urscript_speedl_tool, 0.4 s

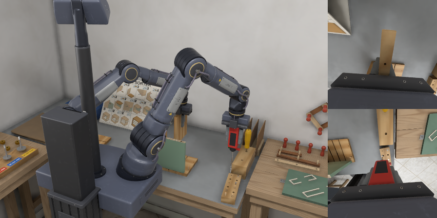R 307 782 1314, -1 100 -2, 90 0 -43, 42. L 87 872 1626, 0 100 0, 90 0 -43, 15. Base. Camera 1019, 0 43 90, 100 0 0

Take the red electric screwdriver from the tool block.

speedl(in_tool([-0.002, 0.000, 0.000, 0.00, 0.00, 0.00]), a=5) # right
rq_move(181) # right
speedl(in_tool([-0.125, 0.207, -0.027, -0.01, 0.00, 0.02]), a=5) # left
rq_move(255) # left
set_base([0.000, 0.000, 0.000])
